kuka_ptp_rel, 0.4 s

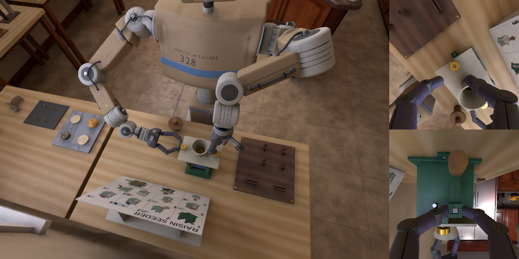R joints 59 41 -93 89 -15 33 -41, 379 -50 90, -2 96 -29, -100 -1 2, 15, tips 0 -14 144, 0 17 145. L joints 126 8 -121 95 -61 33 -37, 398 132 216, -1 -1 -100, 84 -54 0, 32, tips 0 25 146, 0 -24 147. Torso joints 575. Base. Camera 706 142 913, -45 -15 -88, -24 97 -4

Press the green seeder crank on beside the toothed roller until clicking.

R: PTP_REL {A1 -0.15, A2 0.37, A3 -0.04, A4 -0.13, A5 0.03, A6 0.49, A7 -0.26}
R: GRIP(0.4)
R: SET_thumb({thumb_x 0.0, thumb_y -14.8, thumb_z 12.7})
R: SET_index({index_x 0.0, index_y 20.3, index_z 21.9})
L: PTP_REL {A1 -0.01, A2 -0.25, A3 0.05, A4 -0.18, A5 -0.05, A6 0.08, A7 0.08}
SET_base({forward 0.0, left -0.3, turn_left -0.05})
